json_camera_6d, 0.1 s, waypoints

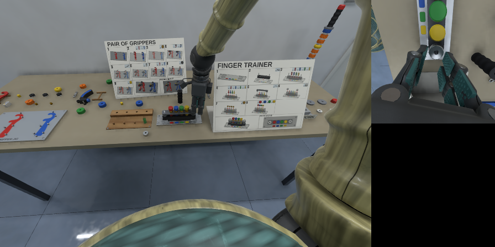R 57 -73 674, -1 69 72, 24 -70 67, 31. Base. Head -17 46. Camera 512, 0 -70 -72
{"arm": {"position": [0.057, -0.073, 0.674], "rotation": [-0.971, -0.180, 0.160, 0.240, -0.701, 0.672], "gripper": 0.031}, "base": [0.000, 0.000, 0.000], "head": [-0.299, 0.801]}

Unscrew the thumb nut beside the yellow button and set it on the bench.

{"arm": {"position": [0.055, -0.068, 0.670], "rotation": [-0.867, -0.365, 0.340, 0.499, -0.626, 0.600], "gripper": 0.031}, "base": [0.000, 0.000, 0.001], "head": [-0.285, 0.801]}
